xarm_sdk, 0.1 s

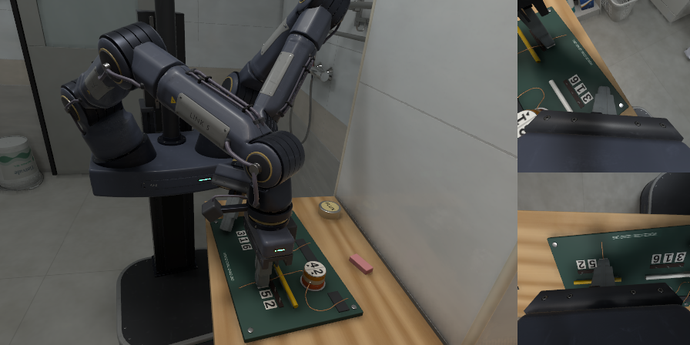R 599 62 26, 0 0 -100, -100 7 0, 0. L 440 46 26, 44 -43 -79, -70 -71 0, 0. Camera 974 -121 438, -82 35 -45, 36 93 7
right.set_servo_cartesian([599.5, 62.1, 25.8, -179.8, 0.0, -94.1])
right.set_gripper_position(0)
left.set_servo_cartesian([439.8, 46.3, 25.6, -179.9, -38.3, -44.6])
left.set_gripper_position(0)

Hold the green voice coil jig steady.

right.set_servo_cartesian([599.5, 62.2, 25.8, -179.8, -0.1, -93.7])
right.set_gripper_position(62)
left.set_servo_cartesian([439.5, 46.3, 22.9, -180.0, -38.0, -44.4])
